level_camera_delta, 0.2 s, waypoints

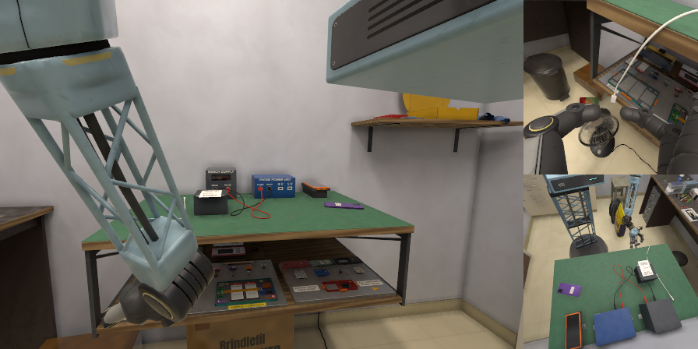R -277 358 509, -55 55 63, 68 -13 72, 28, tips 0 -27 158, 30 124 157, 0 25 160, -30 125 157. Camera 1076, 0 12 99, 100 -1 0

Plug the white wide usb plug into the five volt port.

R490564533497509508499t500501501i500500500m500500500r500500500
